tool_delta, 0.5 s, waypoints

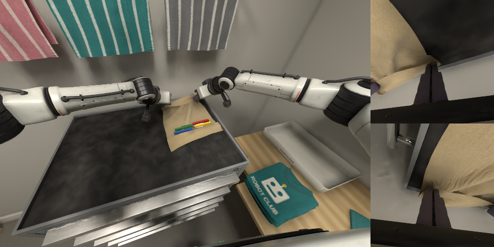R 58 380 573, -37 71 60, -84 1 -54, 2. L -118 380 523, 4 71 70, -100 0 5, 2. Base. Head -8 45. Camera 1372, 0 71 71, 100 0 0

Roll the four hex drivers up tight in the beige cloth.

R504500503500500500520 L504501503500500500520 B500500500 E500499
